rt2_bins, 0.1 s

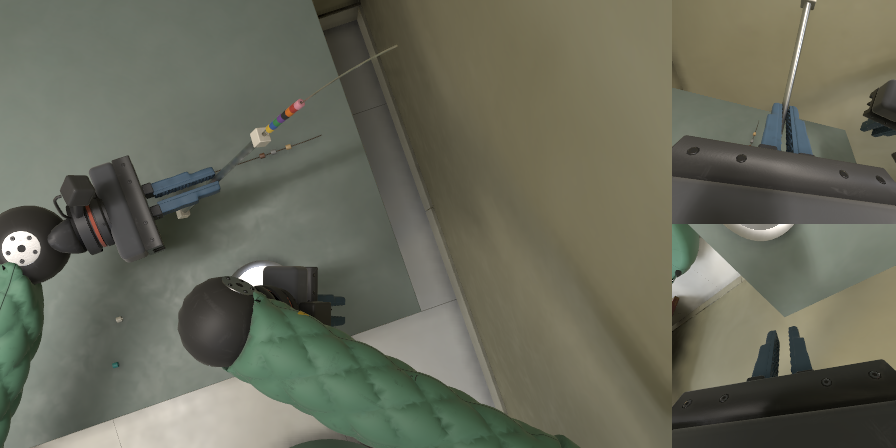R 641 153 893, 13 -51 -85, 97 24 0, 14. L 755 340 954, 58 -78 -22, -80 -60 0, 7. Camera 688 167 1677, 8 1 -100, 25 -97 1

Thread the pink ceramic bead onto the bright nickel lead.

0 128 128 128 128 128 128 223 127 130 118 139 136 129 255
